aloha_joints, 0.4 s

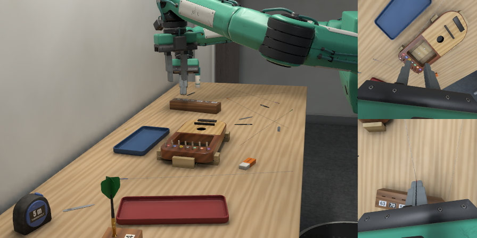R joints 93 21 -93 70 -69 74 -50, 702 -25 86, -6 40 -92, 99 11 -1, 1. L joints 107 49 -91 86 99 -106 -19, 630 350 220, -4 4 -100, -83 -56 1, 30. Torso joints 507. Base. Camera 340 1514 462, 23 -93 -29, -97 -23 -2
[1.870, 0.863, -1.594, 1.493, 1.734, -1.842, -0.334, 0.27, 1.616, 0.366, -1.615, 1.221, -1.204, 1.291, -0.870, 0.00, 0.507, 0.000, 0.000, 0.000]

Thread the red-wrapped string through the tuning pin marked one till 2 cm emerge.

[1.859, 0.849, -1.607, 1.425, 1.686, -1.855, -0.607, 0.27, 1.522, 0.284, -1.593, 1.065, -1.194, 1.262, -1.034, 0.00, 0.507, 0.000, 0.000, 0.000]
